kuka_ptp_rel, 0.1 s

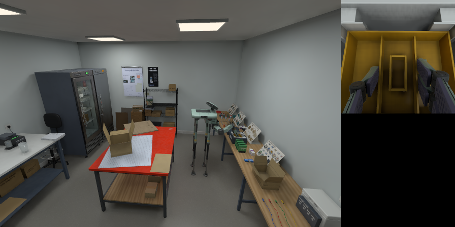R joints 90 97 -78 141 -102 73 57, 635 -99 896, 52 -2 -86, -3 -100 0, 57. Torso joints 618. Base. Camera -387 -2792 2255, -8 94 -33, 100 8 0

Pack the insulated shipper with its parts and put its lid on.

PTP_REL {A1 0.08, A2 -0.26, A3 -0.60, A4 0.02, A5 -0.60, A6 -0.21, A7 -0.06}
GRIP(46.4)
